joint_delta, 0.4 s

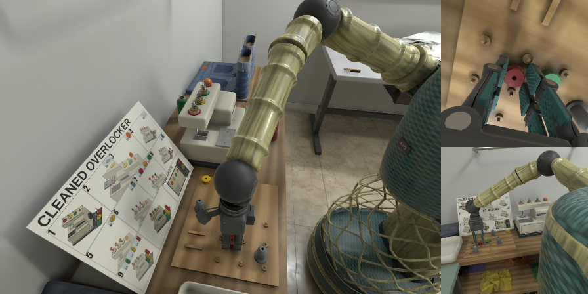R joints 117 -9 54 77 -49 -62 67, 734 277 27, 0 0 -100, -3 -100 0, 27. Torso joints 470. Base. Camera 750 582 617, 4 -75 -66, -100 -5 0

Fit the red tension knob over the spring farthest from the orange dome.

R510503504501507493497495 B500500500
